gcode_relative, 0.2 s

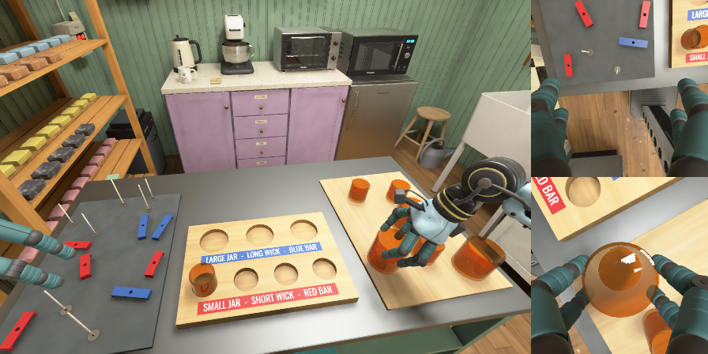R 451 -298 102, 13 35 -93, 93 -36 0, 57, tips 19 -36 131, 19 38 131, -19 37 131, -19 -35 131. L 321 319 266, 21 0 -98, 0 -100 0, 112, tips 19 66 131, 19 -66 131, -19 -66 131, -19 66 131. Base. Camera 138 -5 548, 78 -3 -62, -4 -100 0

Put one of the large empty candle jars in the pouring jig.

T1 G91 G1 X10.4 Y48.5 Z3.3 A0.0 B0.0 C-0.5 S42.4
T1 M100 (thumb) -0.1 -1.1 -1.0
T1 M100 (index) 0.0 1.1 0.0
T1 M100 (middle) 0.0 1.1 0.0
T1 M100 (ring) 0.0 -1.1 0.0
